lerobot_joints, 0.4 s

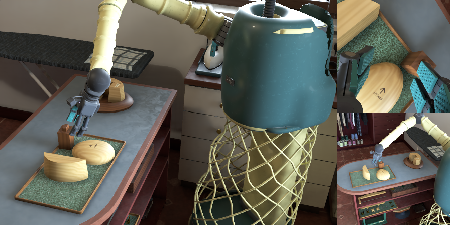R joints 118 21 48 97 88 65 81, 840 -99 966, 34 -27 -90, -18 -96 22, 70. Torso joints 653. Base. Camera 1284 1393 1917, -43 -75 -50, -88 47 5
{"j1.pos": 117.7, "j2.pos": 20.8, "j3.pos": 48.2, "j4.pos": 97.2, "j5.pos": 87.9, "j6.pos": 65.4, "j7.pos": 81.0, "grip.pos": 62, "t1.pos": 653.2, "forward.pos": 0.0, "left.pos": 0.0, "turn_left.pos": 0.0}

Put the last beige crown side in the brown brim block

{"j1.pos": 115.2, "j2.pos": 8.7, "j3.pos": 47.8, "j4.pos": 87.4, "j5.pos": 82.6, "j6.pos": 69.4, "j7.pos": 110.9, "grip.pos": 65, "t1.pos": 653.2, "forward.pos": 0.0, "left.pos": 0.0, "turn_left.pos": 0.0}
